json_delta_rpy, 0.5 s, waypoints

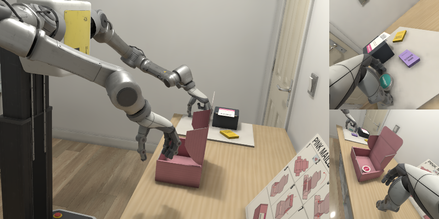R 560 -391 153, -1 9 -100, 74 67 5, 54, tips 13 16 134, 24 86 136, 7 87 136, -12 87 131. L 590 407 26, 0 0 -100, -100 4 0, 71, tips 12 -7 134, 26 -95 136, 7 -95 136, -11 -44 71. Base. Camera 753 -1254 559, -19 94 -30, 97 23 9

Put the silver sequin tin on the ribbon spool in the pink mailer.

{"right": {"position": {"x": 0.2, "y": 0.2, "z": 0.0}, "thumb": {"thumb_x": 0.5, "thumb_y": -0.1, "thumb_z": 0.0}, "middle": {"middle_x": 0.0, "middle_y": 0.1, "middle_z": 0.0}, "ring": {"ring_x": 0.0, "ring_y": 0.1, "ring_z": 0.0}}, "left": {"position": {"x": 0.0, "y": 0.1, "z": 0.2}, "grip": 0.39, "thumb": {"thumb_x": 3.1, "thumb_y": -16.8, "thumb_z": 0.0}, "index": {"index_x": 0.0, "index_y": 14.7, "index_z": -0.8}, "middle": {"middle_x": 0.0, "middle_y": 17.3, "middle_z": -0.8}, "ring": {"ring_x": 0.0, "ring_y": 0.0, "ring_z": -0.7}}}
